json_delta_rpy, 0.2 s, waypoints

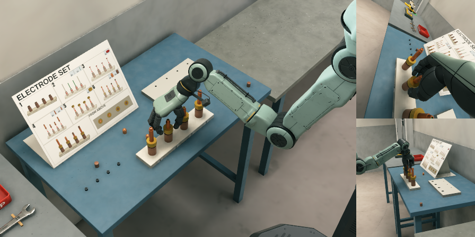R 597 161 89, 1 -1 -100, 56 83 0, 40, tips 19 26 148, 30 86 150, 8 86 150, -13 48 79. Base. Camera -164 1037 1402, 43 -52 -74, -77 -63 0

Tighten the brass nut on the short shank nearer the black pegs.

{"arm": {"position": {"x": 0.0, "y": 0.5, "z": 0.1}, "rotation": {"roll": 0.2, "pitch": 0.6, "yaw": 20.1}, "grip": 0.31, "thumb": {"thumb_x": 0.0, "thumb_y": 3.0, "thumb_z": 0.0}, "index": {"index_x": 0.0, "index_y": -3.5, "index_z": 0.0}, "middle": {"middle_x": 0.0, "middle_y": -3.5, "middle_z": 0.0}, "ring": {"ring_x": 0.0, "ring_y": -0.4, "ring_z": -0.2}}, "base": {"forward": -0.1, "left": 0.0, "turn_left": 0.0}}
